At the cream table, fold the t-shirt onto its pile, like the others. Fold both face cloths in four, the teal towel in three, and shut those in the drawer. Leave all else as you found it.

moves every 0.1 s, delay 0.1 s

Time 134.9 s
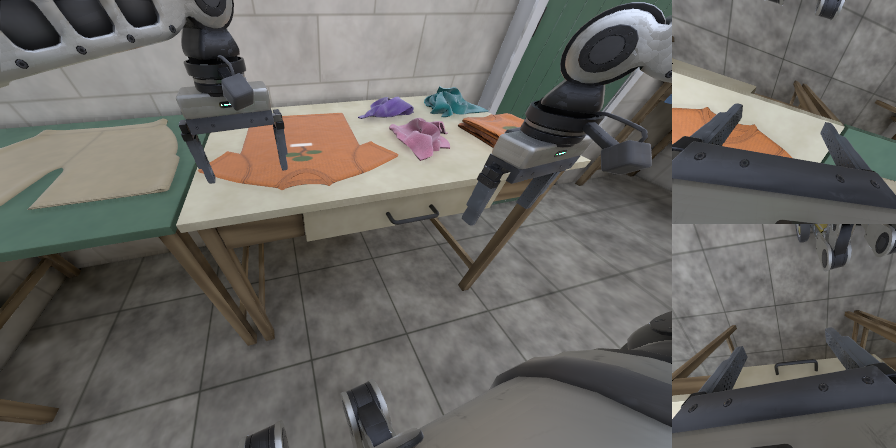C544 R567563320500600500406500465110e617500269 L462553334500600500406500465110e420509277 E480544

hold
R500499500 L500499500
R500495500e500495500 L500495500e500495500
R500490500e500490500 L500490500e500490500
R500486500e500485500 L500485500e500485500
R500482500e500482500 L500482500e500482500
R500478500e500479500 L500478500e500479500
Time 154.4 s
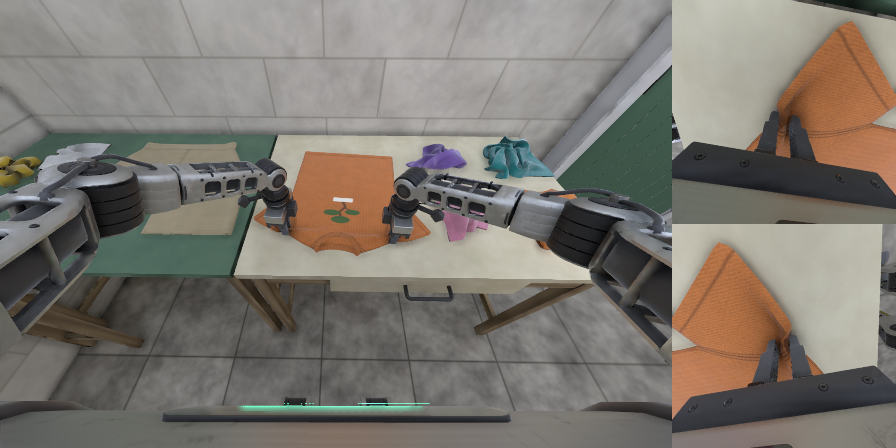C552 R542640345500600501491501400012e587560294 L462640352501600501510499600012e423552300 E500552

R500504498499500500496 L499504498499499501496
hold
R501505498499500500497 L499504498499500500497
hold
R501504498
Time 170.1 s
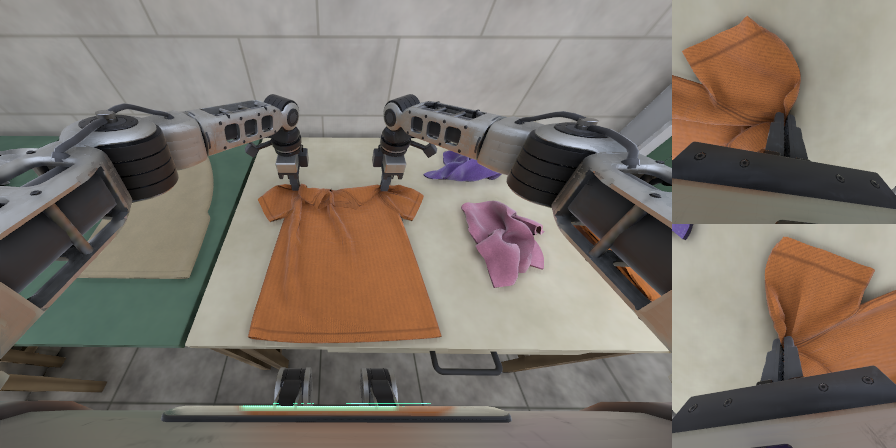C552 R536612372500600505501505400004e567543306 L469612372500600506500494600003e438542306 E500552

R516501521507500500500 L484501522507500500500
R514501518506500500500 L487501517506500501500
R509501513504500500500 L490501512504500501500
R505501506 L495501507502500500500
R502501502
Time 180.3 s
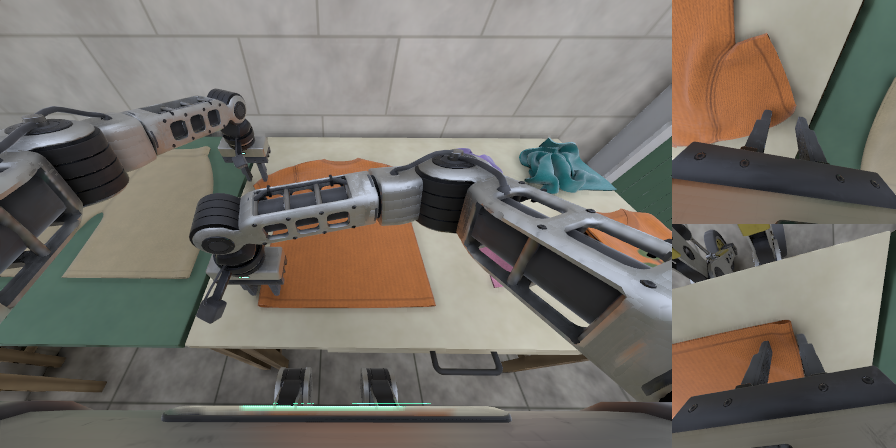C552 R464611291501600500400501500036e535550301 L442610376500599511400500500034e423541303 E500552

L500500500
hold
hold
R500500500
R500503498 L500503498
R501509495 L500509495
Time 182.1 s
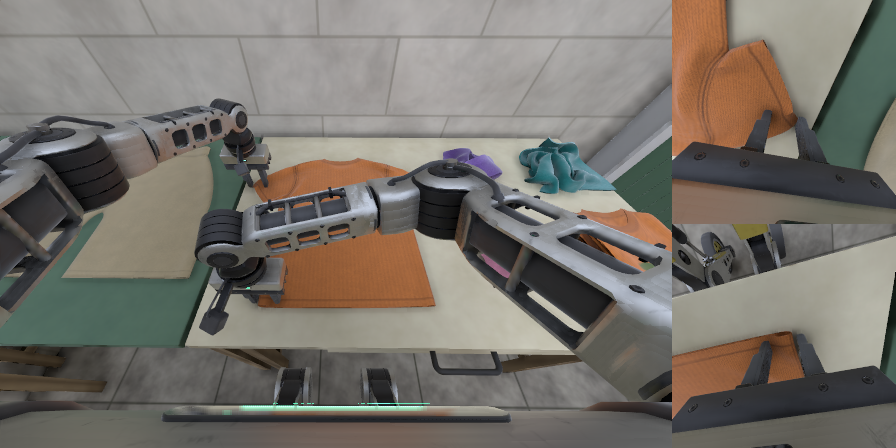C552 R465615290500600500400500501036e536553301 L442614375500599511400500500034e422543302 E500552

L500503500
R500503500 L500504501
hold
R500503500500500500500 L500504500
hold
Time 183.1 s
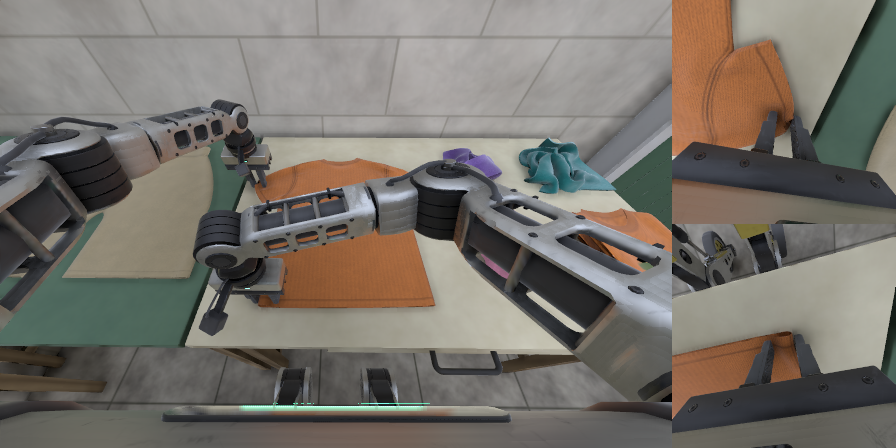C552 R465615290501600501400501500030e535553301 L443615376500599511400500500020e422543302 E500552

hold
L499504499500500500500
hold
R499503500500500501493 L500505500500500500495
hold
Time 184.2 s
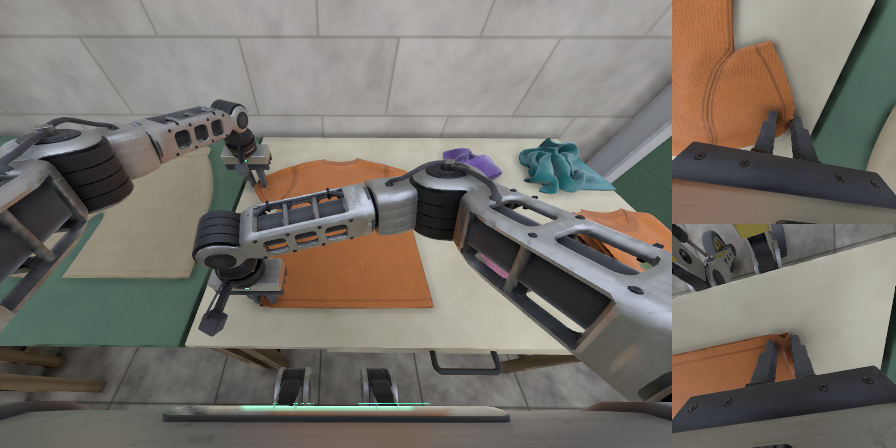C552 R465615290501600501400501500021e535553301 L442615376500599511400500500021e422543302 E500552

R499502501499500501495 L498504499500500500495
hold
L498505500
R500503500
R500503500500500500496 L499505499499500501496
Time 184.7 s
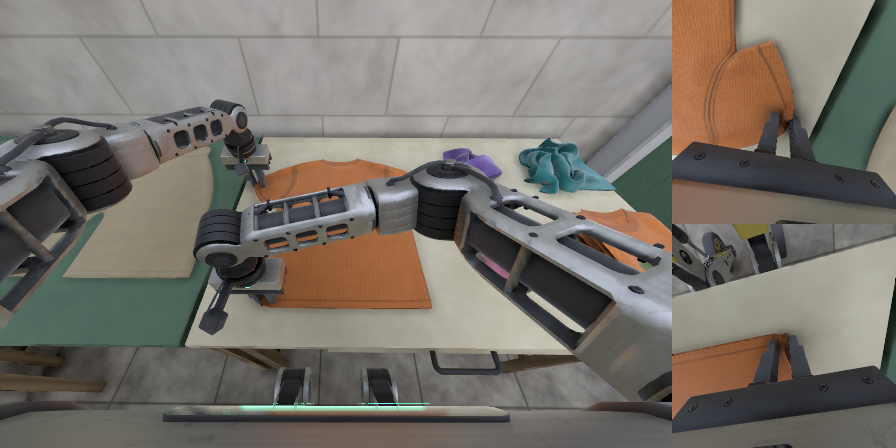C552 R465615290501600500400501500016e535553301 L442615376501599511400501500016e422543302 E500552

hold
hold
hold
R499503500500500501496 L498504499500500501496
hold
L498505500
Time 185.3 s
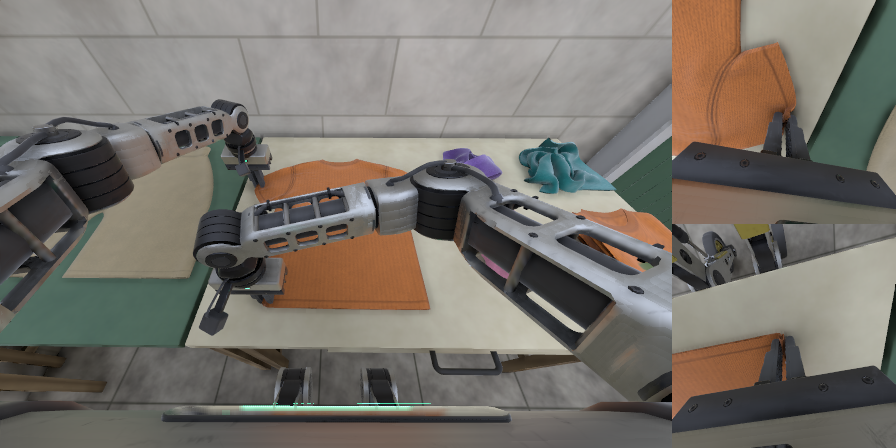C552 R465615290500600500400500500007e535553301 L443615375500599511400500500007e422543302 E500552

hold
R500503501500500500497 L498505499500500500497
hold
hold
hold
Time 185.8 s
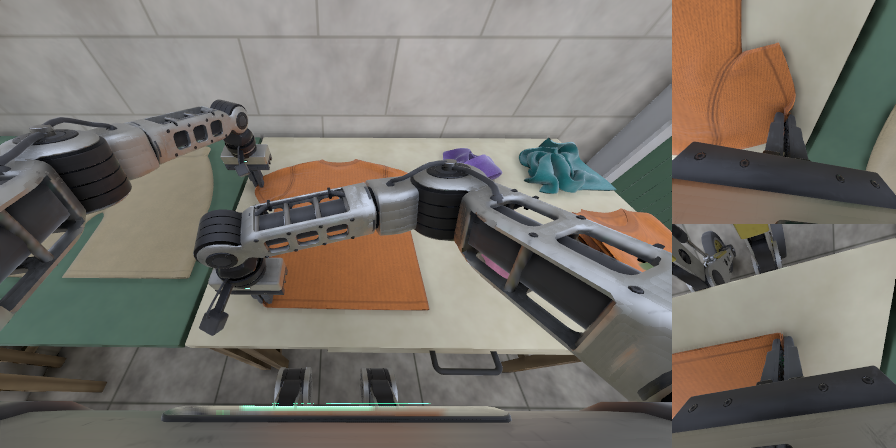C552 R465615290500600500400500500004e535553301 L443615376501599511400501500004e422543302 E500552

hold
L498505499499500501490
hold
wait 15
R501501500 L503500499500500500500
R503498500 L508494499501500500500
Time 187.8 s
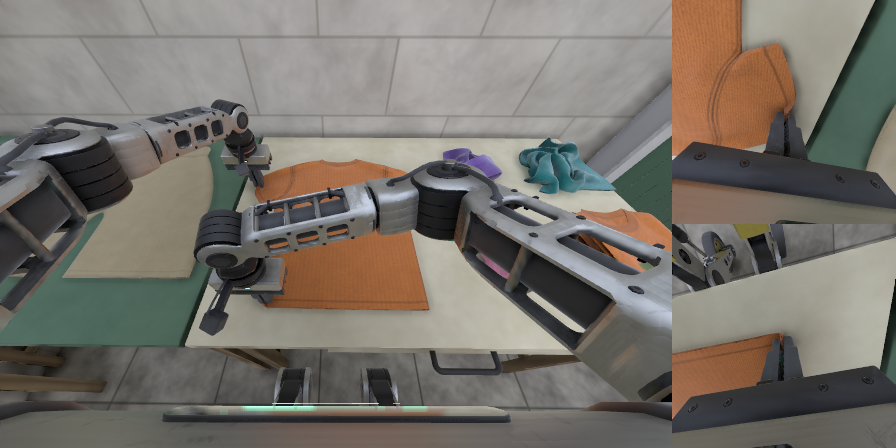C552 R465615290500600500400500500004e535553301 L443615375500599511400500500003e422543302 E500552

R506494501 L515485500502500500500
R508491501 L520478500503500501500
R509490500 L523477500503499501500
R509490500 L523478500503499500500
R508491500 L523478500503500499500
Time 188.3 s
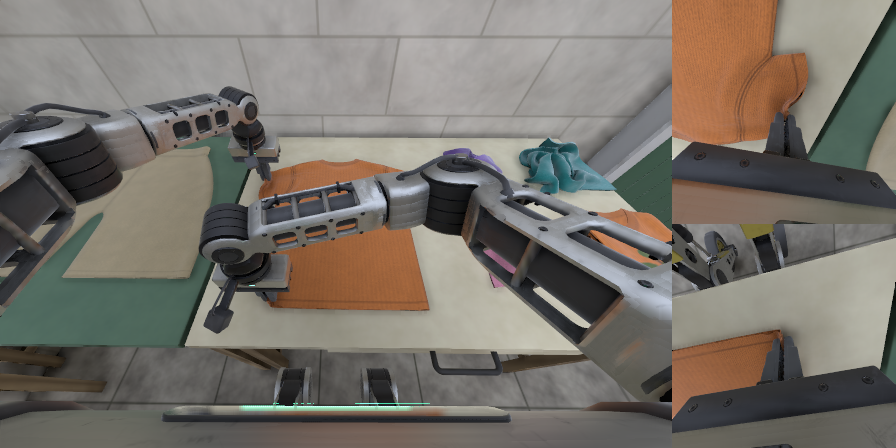C552 R468611290500600501400500500004e540551303 L452605375499599516400499499003e422538303 E500552

R508491499 L524478499503501500500
R509491499 L524479500504500500500
R509491500 L525479500504500500500
R509491501 L525480500504500499500e508487504
R510491500 L527481500504500500500
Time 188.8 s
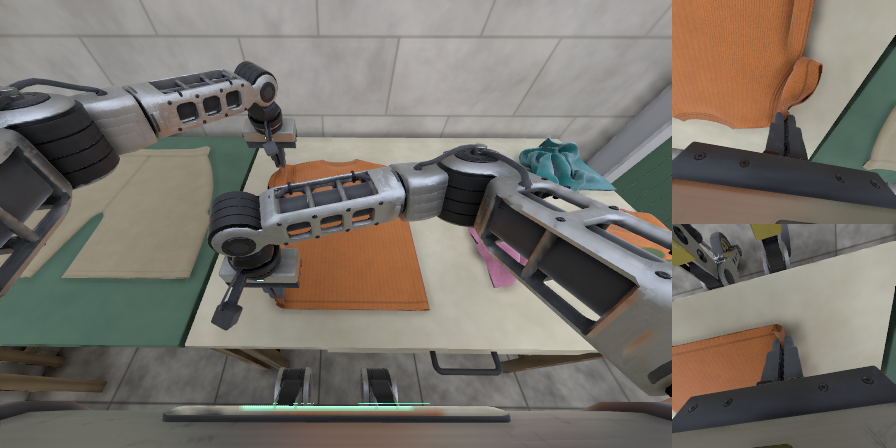C552 R473606290500600501400500500004e544549304 L465594375499598522400499500003e425532304 E500552

R511493499 L528483500504500500500
R511495500 L529486500504500500500
R510498500 L528496500505500500500
R510501500 L528505500505500500500
R511505500 L528513500504500499500
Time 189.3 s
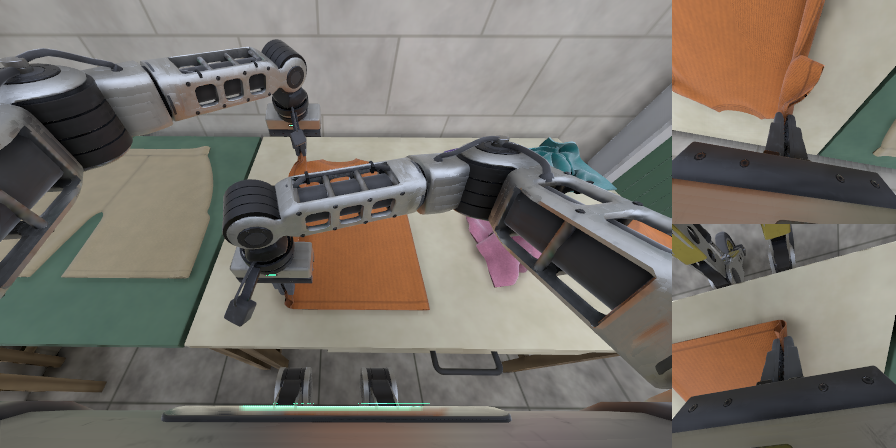C552 R479603290500600500400500500004e550548305 L480587375499595530400499499003e432530306 E500552

R511507500 L529517500504500499500
R510507500 L527520500505501500500
R509507500 L526519500505501500500
R509508499 L525520500504500500500e520508499
R509509500 L524521500504500500500
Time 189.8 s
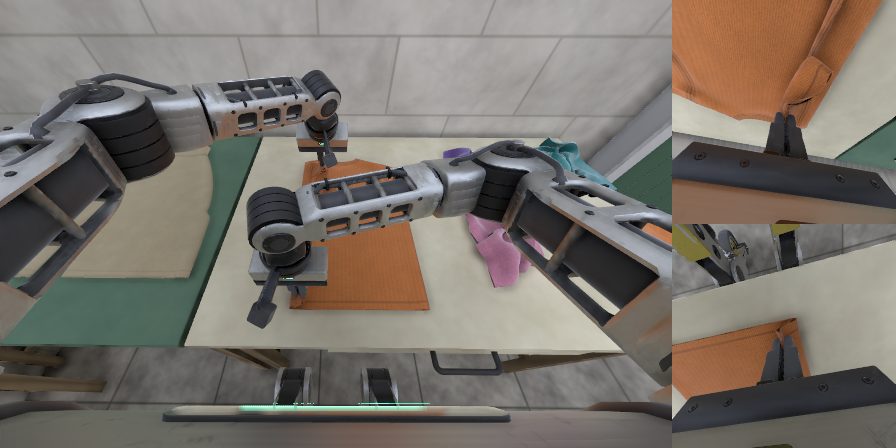C552 R484606290500600500400500500004e555549305 L495597375500593538400500500003e443535307 E500552

R509509500 L524522499504500500500
R509509500 L524522500504500500500
R509508500 L523522500504500500500
R508508500 L522521500504500500500
R506507500 L518517500
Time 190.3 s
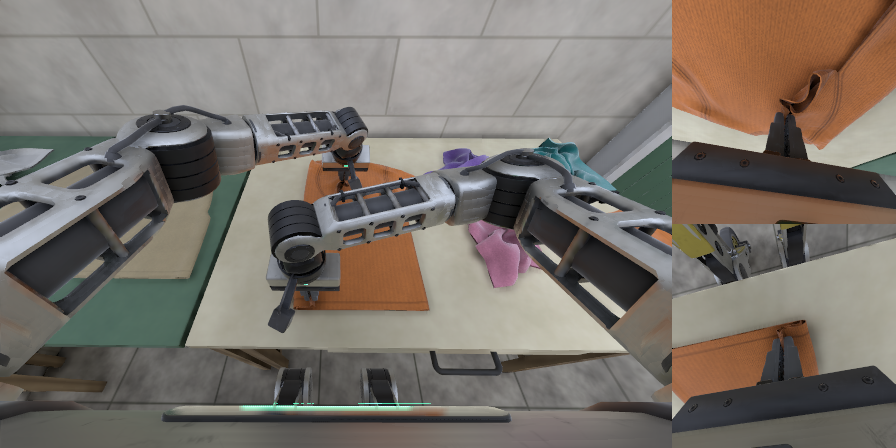C552 R489611290500600500400500500004e560552304 L508609375499590544400499499003e456543305 E500552

R505505500 L513513500502500500500
R503503500 L506507500
L502503499
L501502499500501499500
hold
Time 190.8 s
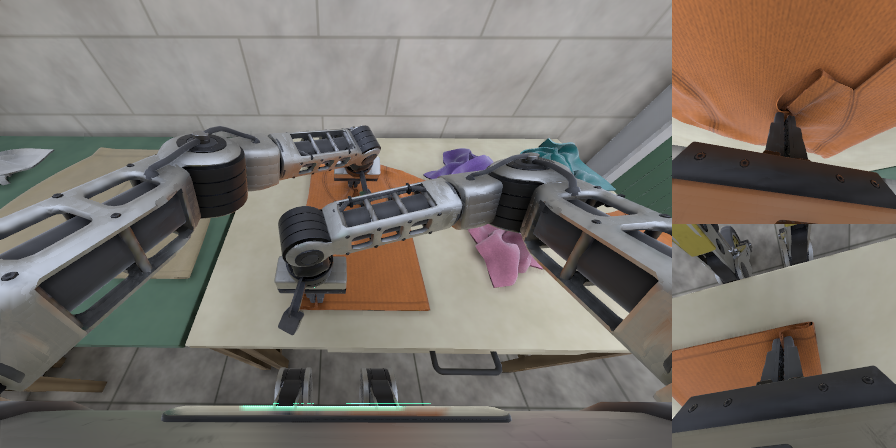C552 R491613290500600500400500500004e561553304 L512613375499588547400499499003e461545304 E500552

L500502500
R500500500500500500510 L500502500499500500510
R502500500500500500508 L502500500499500500509
R504499500500500500522 L504498500500500500519
R506499500 L506497500501500499500
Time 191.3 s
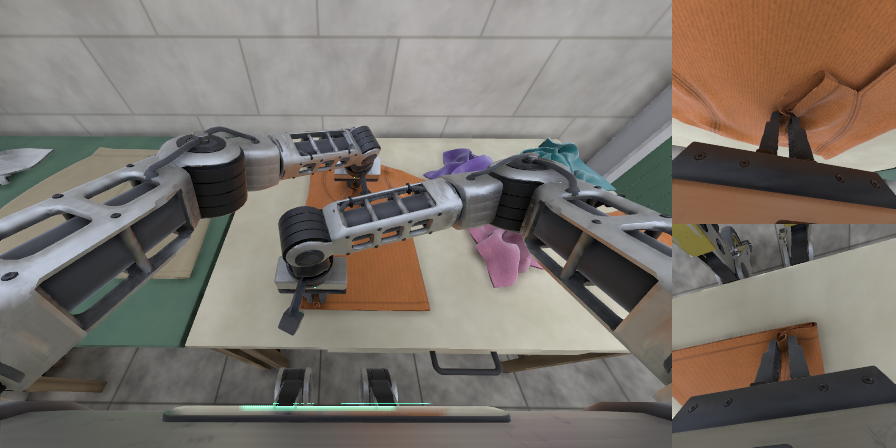C552 R491613290500600500400500500014e562553304 L513613375499589546400499500012e461545303 E500552

R508499500500500500517e508495501 L509499500502500499513
R511500500 L511500500502500500500
R513501500 L513500500502500500500
R514501500 L515500500503500500500
R516500500 L515500500503500500500
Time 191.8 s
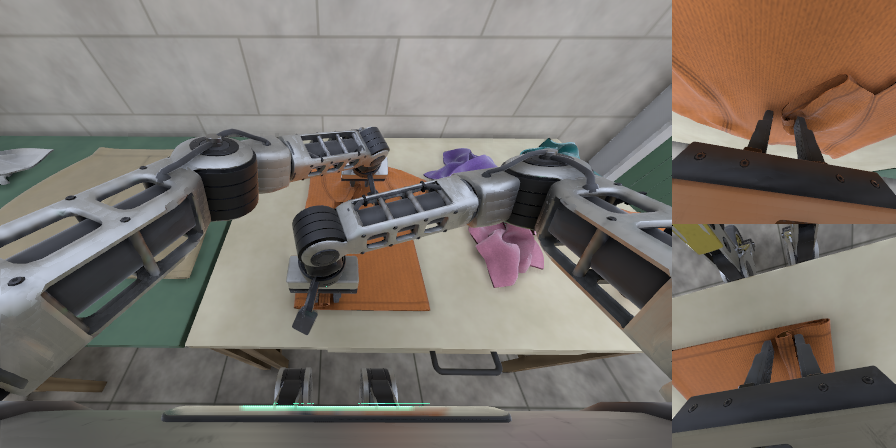C552 R497613290500600500400500500031e568551303 L519613375500587549400500500030e467546302 E500552

R517500500 L515499499502500500500
R519498500 L515497498502500500500
R522491501 L512490496501500500500
R525483503500500500503 L507482494498500500504
R531477508 L500476487494500500500e488481510
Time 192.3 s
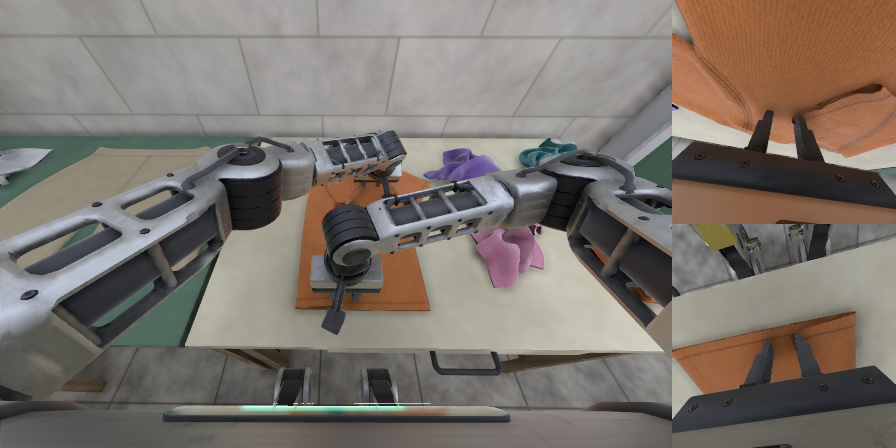C552 R507610290500600500400500500032e580548301 L526610374500585552400500500030e472544300 E500552

R534475511 L495475482491500500500
R523484508 L495483487493500500500
R508494503
hold
L499500500
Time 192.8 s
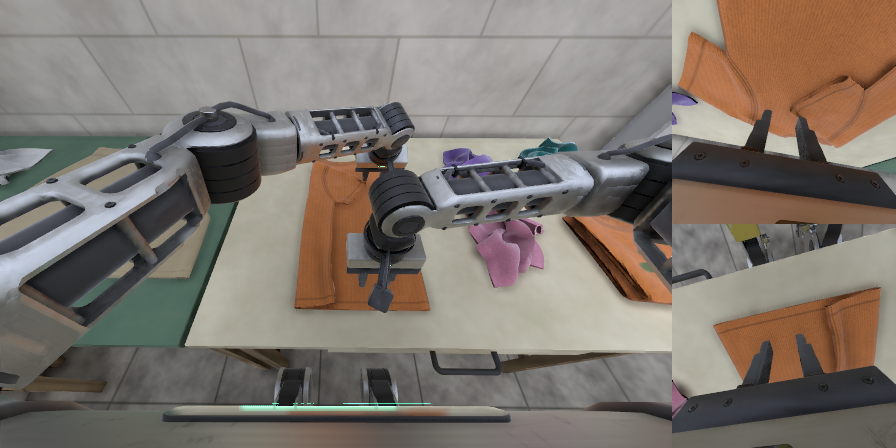C552 R518602294500600500400500500034e590542298 L525601369500590544400500500034e467539303 E500552

hold
hold
hold
R512499500 L496498497498500500500
R525497501 L491497493496500500500
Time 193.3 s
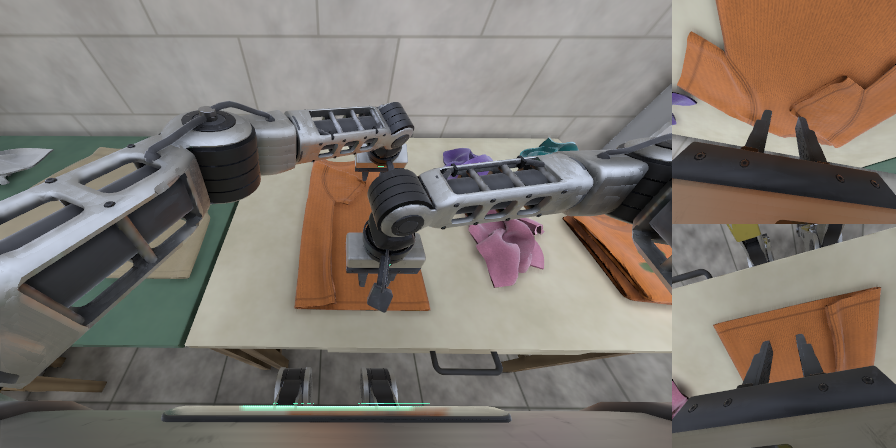C552 R520602294500600500400500500034e592542297 L524601368500591543400500500034e466538304 E500552

R538495504e536487478 L487494488494500501500
R545495507 L485493483493500500500
R547495510499500500500 L484493479492500500500
R544495512 L485495476492500500500
R539496516 L487497475492500501500
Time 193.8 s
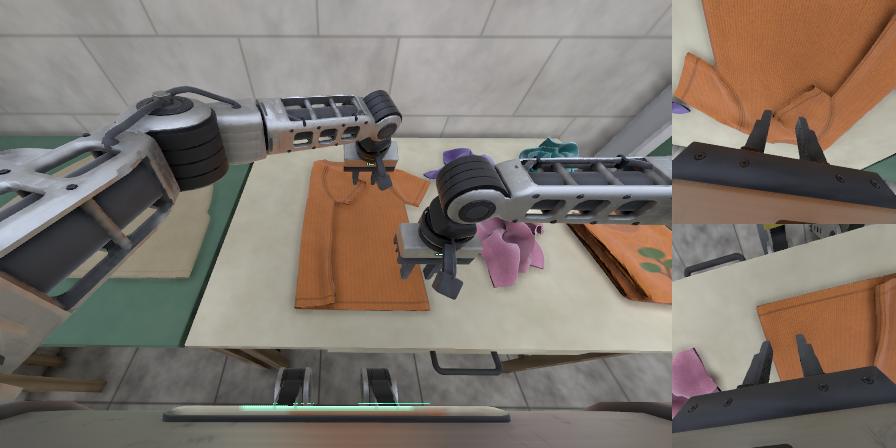C552 R543599298500600500400500500034e613536282 L516597359500595531400500500034e454536306 E500552

R535497518 L489499473492500501500
R532497524 L490500469492500500500e483498502
R531497531 L491500466491500500500e483498501
R529498539 L491500463491500500500e482499500
R526499545 L493501460492500500500e484499500
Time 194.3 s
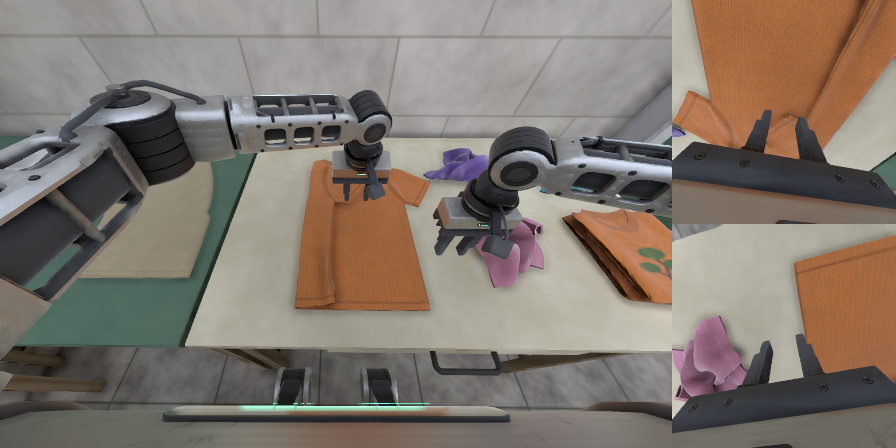C552 R560598313500600499400500500034e619534273 L511597341500599517400500500034e444535307 E500552

R520499548 L494501459492500500500e487500500
R515499548 L496500459492500500500e489504499
R509500548502500500500 L500500459493499500500e494505499
R503501548503500500500 L505502459495500501500e501503500
R500504549503500499500 L513504458496500501500
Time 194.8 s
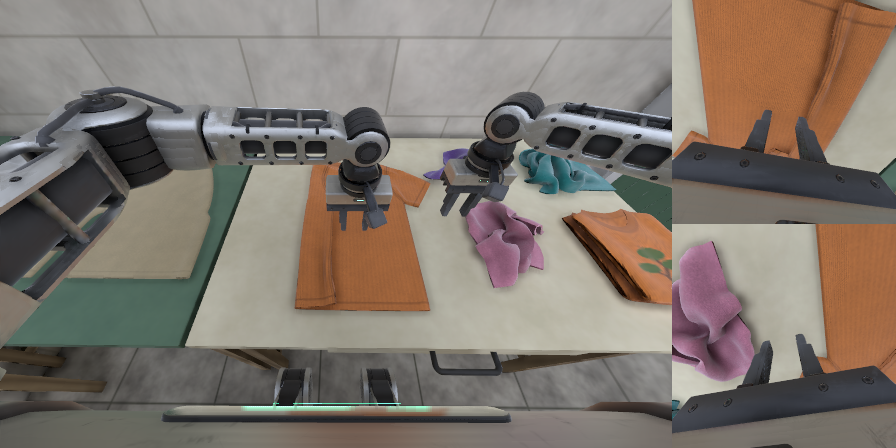C552 R567597339499600501400499500034e612534283 L511597319500600505400500500034e439536307 E500552

R498506551504500499500e473502527 L521505456497500500500
R498508549505500500500 L527507457498500500500
R498509546505500500500 L531510461498500500500
R498512540 L533511467498500500500
R498513534503500499500 L533512474498500500500
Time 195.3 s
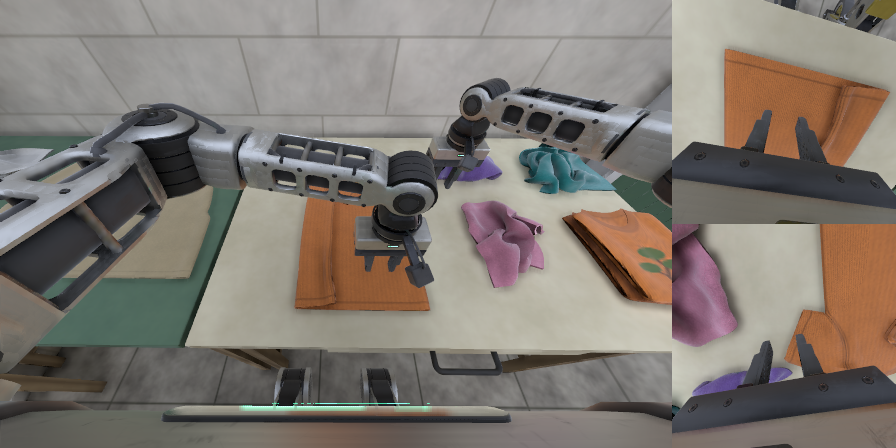C552 R566602364500600506400500500034e597537295 L525602298499600501400499500034e454541306 E500552

R498516528503500499500 L535516479
R498518523 L537519483
R498518516502500500500 L532518489
R499513510 L524514494
R500507504 L513507497
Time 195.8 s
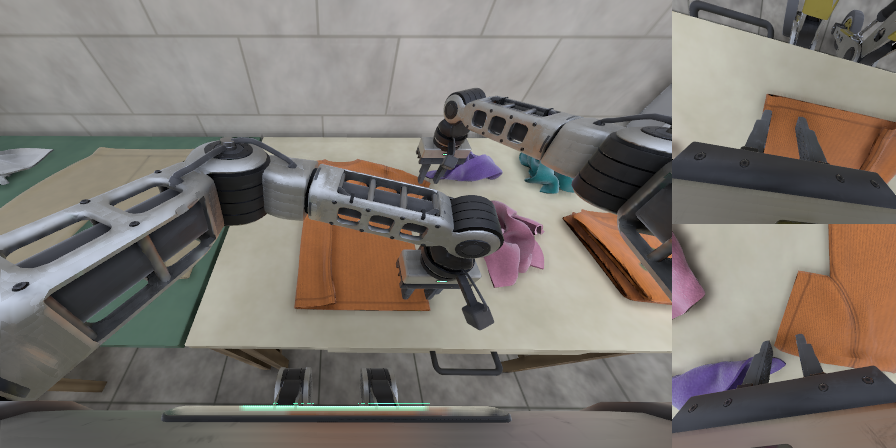C552 R566610375500600510400500500034e585542301 L542610290499600499400499500034e472547300 E500552

L504502499
R499500500
hold
R501501501 L500501500
R503506504 L502506499
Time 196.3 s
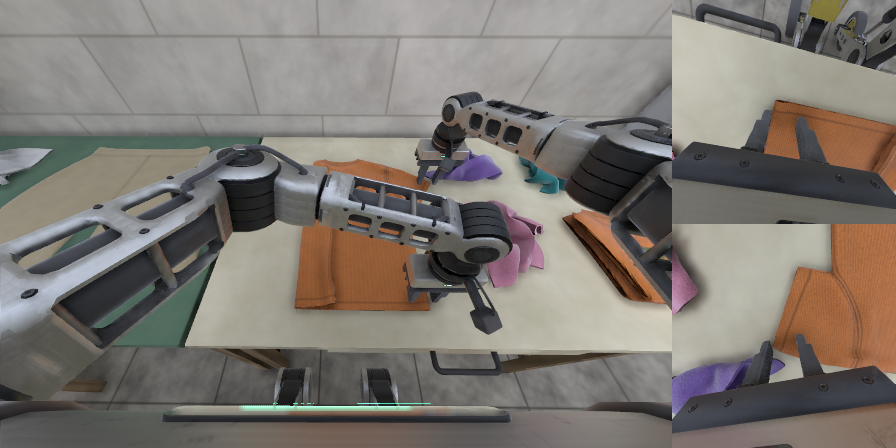C552 R566611375500599510400500500034e584542301 L543611290499600500400499500034e473547299 E500552

R504510506 L504510497
R503508504 L503508498
hold
L500500500
hold
hold
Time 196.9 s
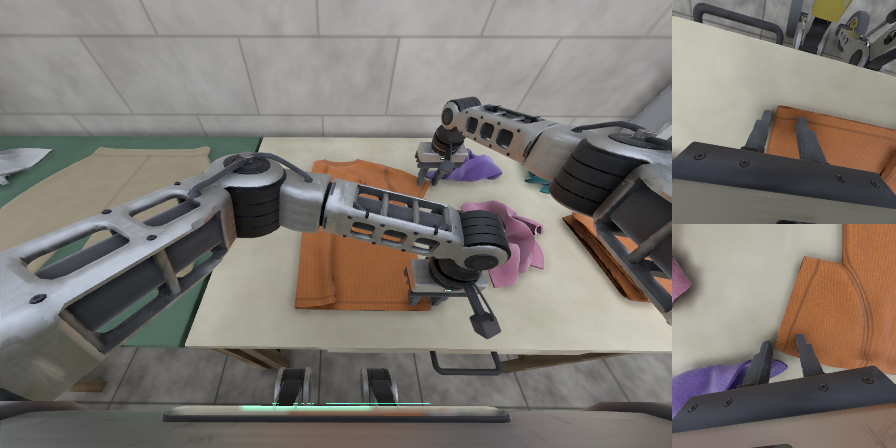C552 R567614377500599510400500500034e581544302 L544614289499600500400499500034e474549298 E500552

hold
R500501500
R500502500 L500502500
R500503501 L500503500
R500504501 L500503500
R500504500 L500503500
R500504500
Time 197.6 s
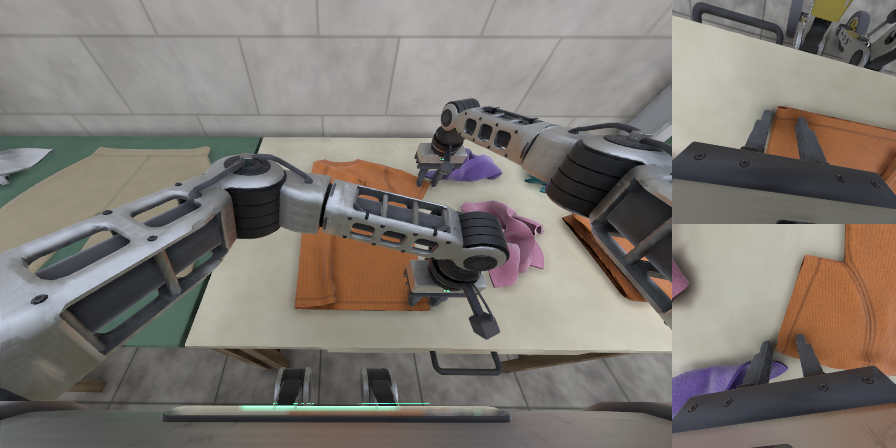C552 R567615377500599510400500500034e580544302 L544615289499600500400499500034e474549298 E500552

R500505500
R500505500
hold
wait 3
R500504500500500499496 L500502500500500499495
hold
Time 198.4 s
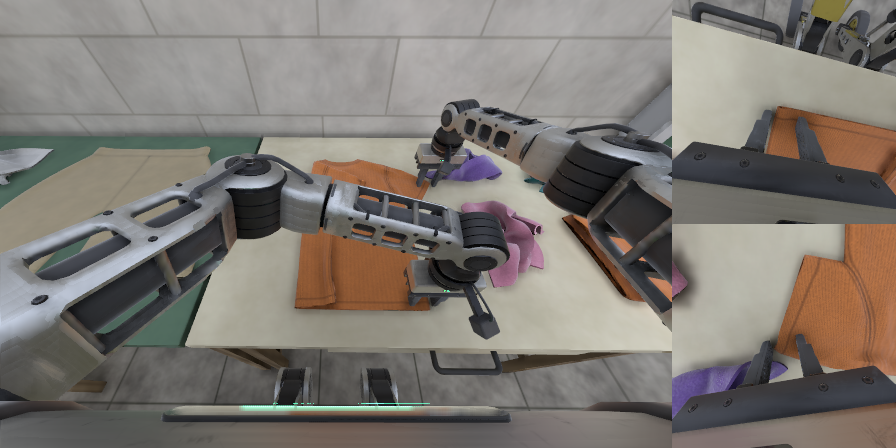C552 R567615377500599510400500500030e580544302 L544615289499600500400499500031e474549299 E500552

R501505500 L500503500
hold
R501504500500500500494 L500502500500500500494
hold
L501503500
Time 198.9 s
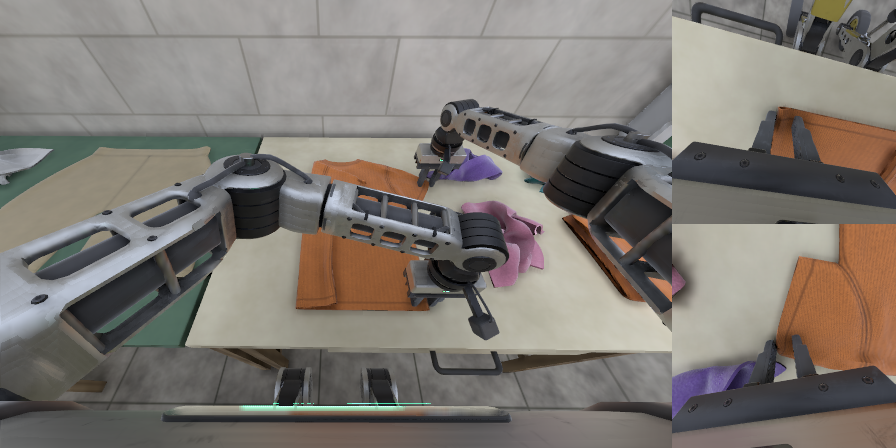C552 R567615377499599511400499500024e580545302 L544615289499600500400499500024e474549299 E500552

hold
R502504499499500499497 L500503500500500500496
hold
hold
R502505500
R502505500500500499495 L501503500500500499495
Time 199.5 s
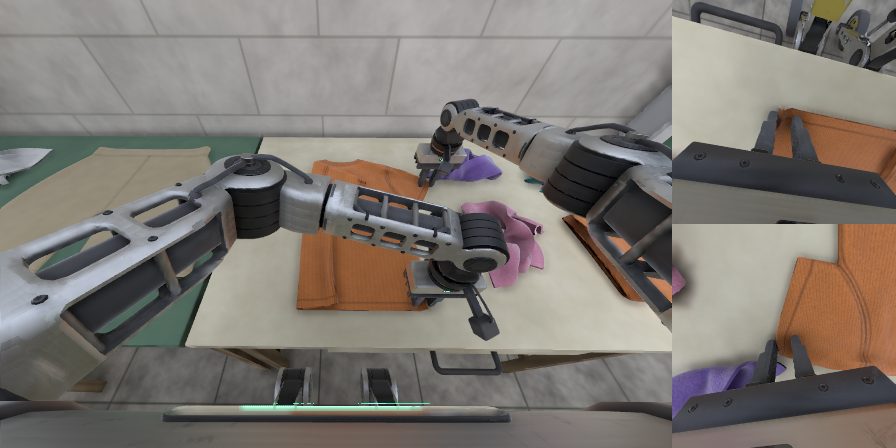C552 R567615377500599510400500500021e580545303 L544615289499600500400499500020e474549299 E500552

hold
hold
L500503501499500500500
R503505499500500499495 L500503501499500500496
hold
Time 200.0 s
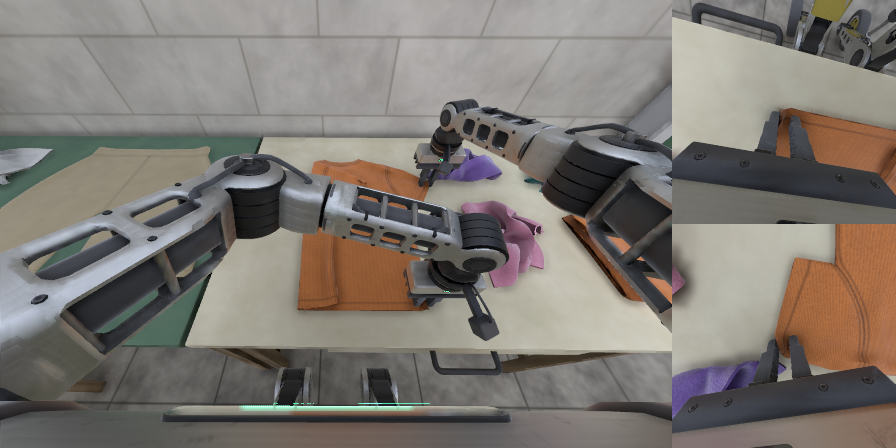C552 R566615377500599511400500500012e580545303 L544615289500600500400500500012e474549299 E500552

R503506499
hold
R502505499499500500497 L501503500500500500496
hold
hold
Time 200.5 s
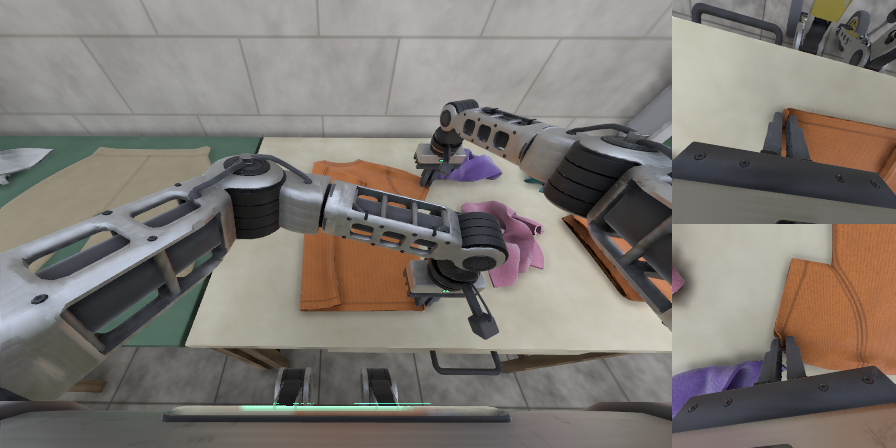C552 R567615377499599511400499500008e580545303 L545615289499600500400499500007e474549299 E500552

hold
R503505499500500499497 L500503500500500500497
hold
R500501500500500500504 L500500500500500500504
hold
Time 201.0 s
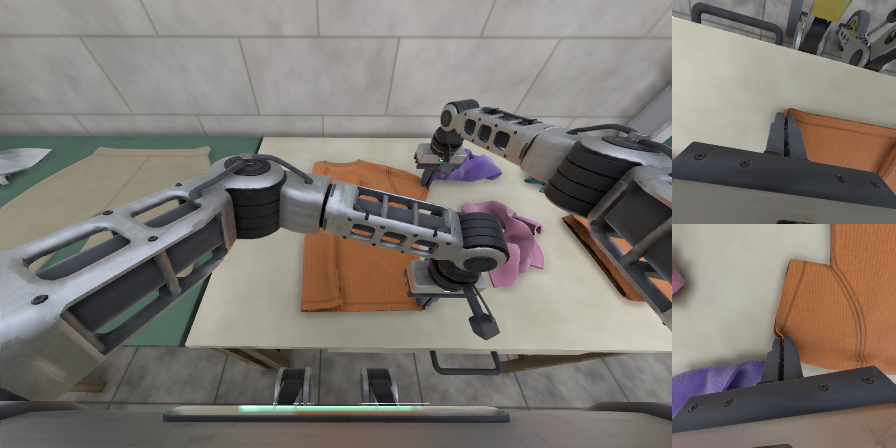C552 R566615377499599511400499500005e580544302 L544614289499600500400499500004e474549298 E500552

hold
L500501500
hold
R501501500500500500495 L500501501500500500495
hold
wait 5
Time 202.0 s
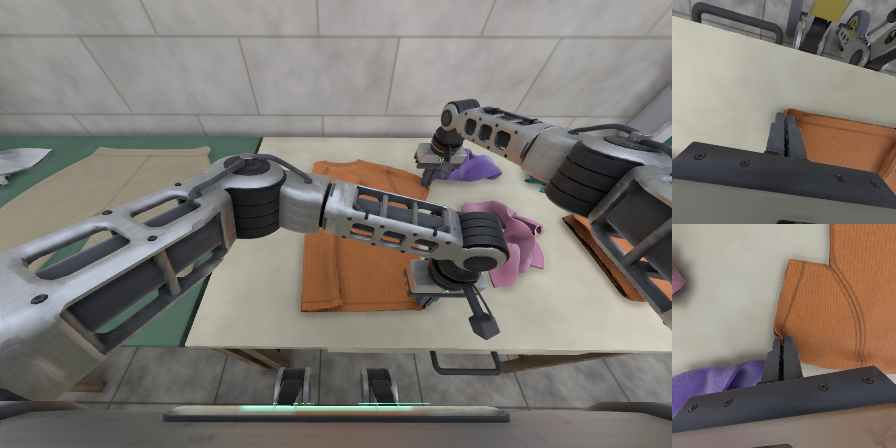C552 R566615377499599511400499500003e580544302 L544614289499600500400499500002e474549298 E500552

hold
R495496500 L499499500
R490490501501500500500 L497496500
R484483501502500499500 L495493500
R480478500503500499500 L493491499
R477476500503500500500 L492491499
R477476500503500500500 L492491499
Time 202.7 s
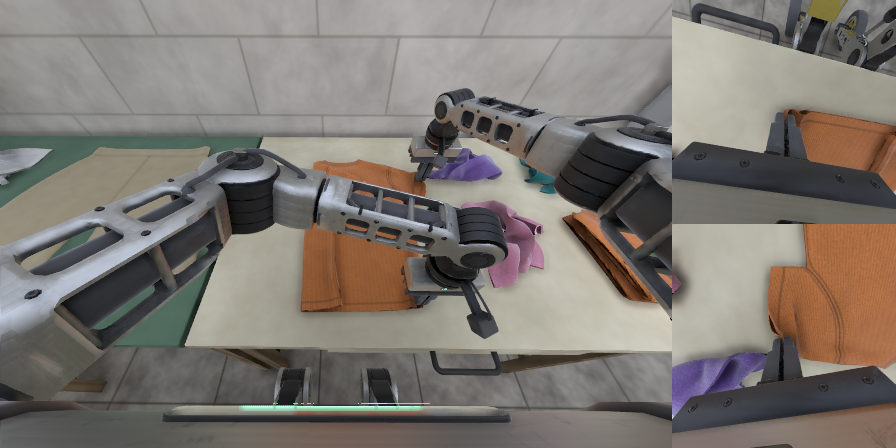C552 R559607377500599514400500500003e582540302 L542611289500600500400500500002e471547300 E500552

R476478500503500500500 L492491500
R476478500503500500500 L492491500
R475478500503500500500 L492492500
R474478501503500500500 L492492500
R474480500503500500500e491487505 L491492499
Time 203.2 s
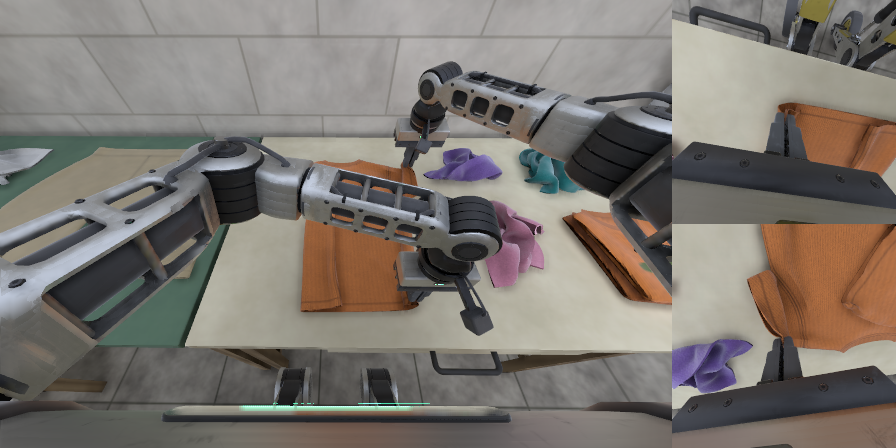C552 R546594377500598520400500500003e580535304 L537606289500600500400500500002e467545302 E500552

R473480500503499500500 L491492500
R472482500504500500500 L491493500
R471486500504500500500 L491494500
R471495500504500500500 L490498499
R470503501504499500500 L490501499
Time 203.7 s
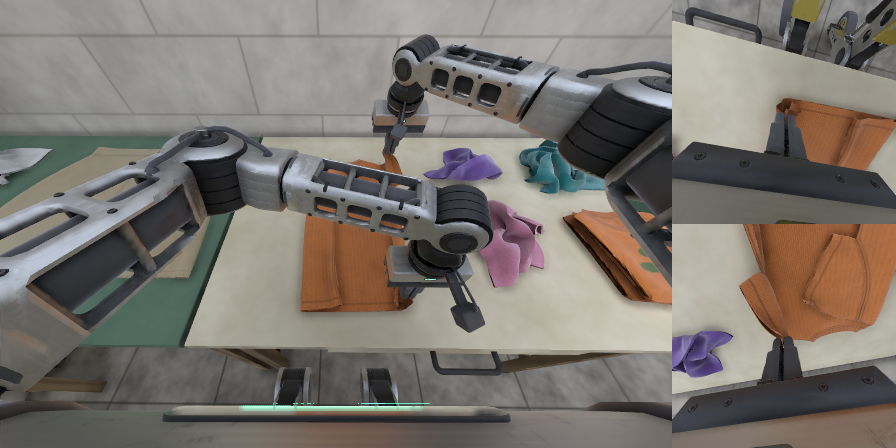C552 R531585377500596526400500500003e574531306 L533602289500600500400500500002e462544304 E500552

R470512500504500500500 L490505500
R471516500504500500500 L490507500
R472519500504500500500 L490507499
R473519500503500500500 L491507500
R474520500503500500500 L492507500
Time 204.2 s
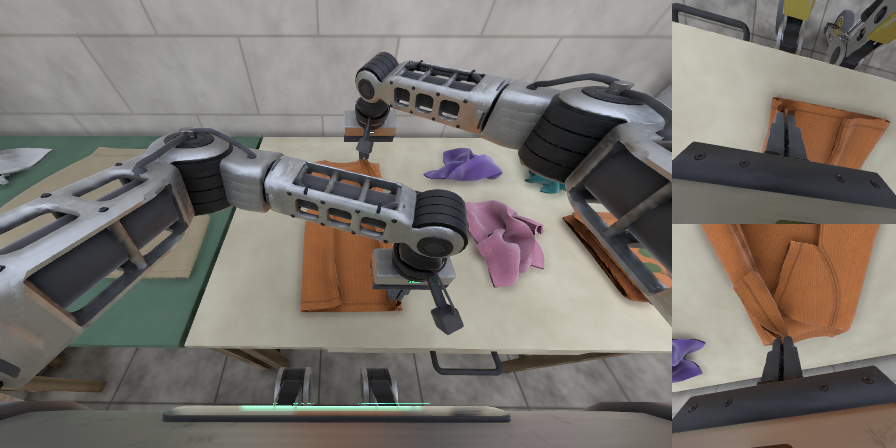C552 R515592377500594533400500500003e564536307 L527605288500600500400500500002e457546304 E500552

R475521500504500500500e481508500 L492508500
R475521501504500500500 L492508500
R475521500503500500500 L492508500
R475522500503500500500 L492509499
R477521500504499500500 L492509499
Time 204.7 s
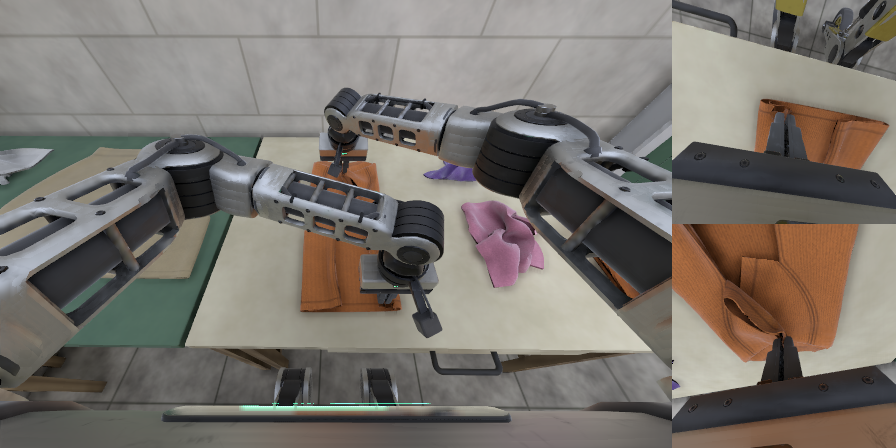C552 R501604377501592539400501500003e551542307 L523610288500600500400500500002e453548304 E500552

R482517500 L493507500
R487513500502500501500 L496505500
R494507500 L498503500e499497501
hold
R500500500
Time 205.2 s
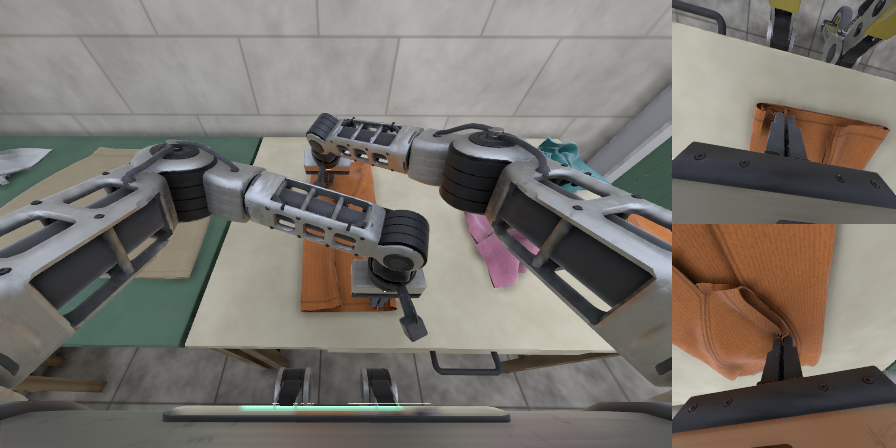C552 R494611377500591542400500500003e546545305 L520613288500600500400500500002e451548305 E500552

hold
hold
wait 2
R499500500500500500510 L498500500499500500510
R497500500500500499525 L496500500499500500519
R494500501501500499500 L494500500
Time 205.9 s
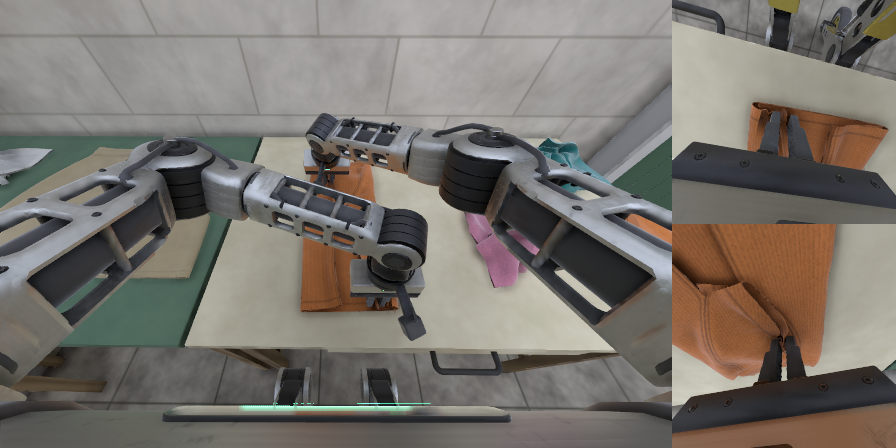C552 R494611377500591542400500500028e544545305 L519613288499600499400499500021e450548305 E500552

R492500501502500500500 L492500500
R489500500502500500500 L490500500
R487500500502500500500 L488501500
R485500500502500500500 L487501500
R486500500503500500503 L487500500500500500503
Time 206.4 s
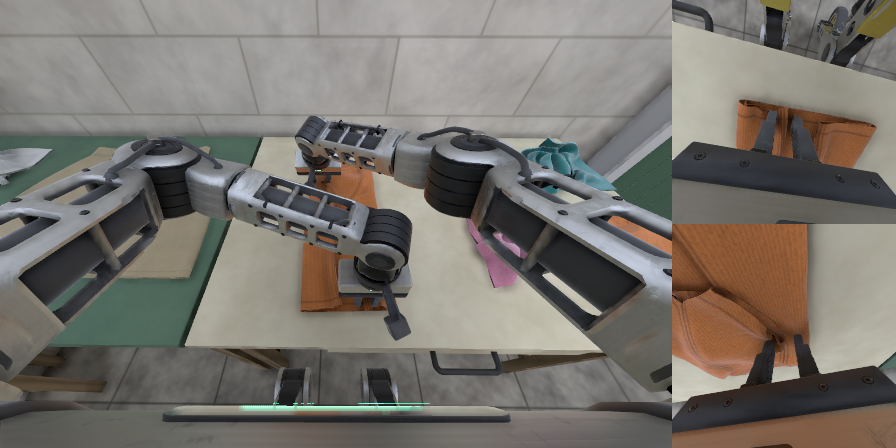C552 R488611377500589545400501500028e538546304 L514613288500600499400500500021e444548305 E500552

R485499499503500500500 L487498500
R486497498 L486496500500500500505
R490489495 L484488500500504500500
R495480492498500500503e508485504 L479480500500508500504
R504473484493500500500 L471475501500512500500
